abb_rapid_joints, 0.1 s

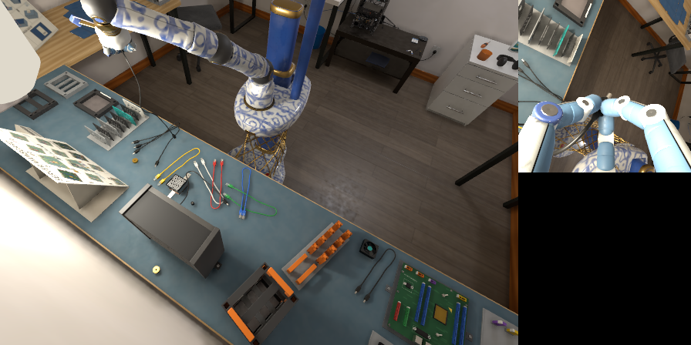R joints 4 49 -80 37 15 104 125, 439 -363 458, -37 -52 -77, -93 18 32, 4, tips 0 -12 146, 4 2 143, -11 9 146. Torso joints 515. Base. Camera 946 373 953, -49 -18 -85, -44 89 7
MoveAbsJ [4.2,48.8,-79.5,36.9,15.3,104.3,125.1], vmax, fine, tool0;
g_MoveTo 4.0;
Set_thumb [0.0,-12.1,145.9];
Set_index [3.6,1.9,142.8];
Set_middle [-10.9,8.5,146.0];
Set_torso [515.3];
Set_base [0.0,0.0,0.0];

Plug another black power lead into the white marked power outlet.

g_MoveTo 0.0;
Set_thumb [0.0,-5.8,142.8];
Set_index [1.4,0.9,141.6];
Set_middle [-2.7,1.4,141.0];
